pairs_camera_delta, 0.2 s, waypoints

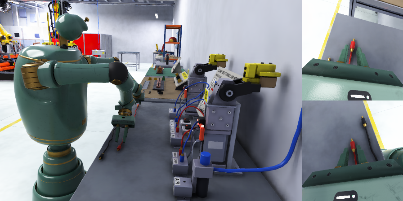R -147 189 1011, -9 87 -48, -99 -6 9, 25. L -104 18 1634, 0 49 87, 100 7 -3, 25. Base. Camera 494, 3 -96 -27

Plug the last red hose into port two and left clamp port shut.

R: position x=-2 y=+21 z=-12 | L: position x=+1 y=+12 z=+21 rotation rx=+0.0 ry=+0.4 rz=-0.2 | base forward=+0 left=+0 turn_left=+0.0
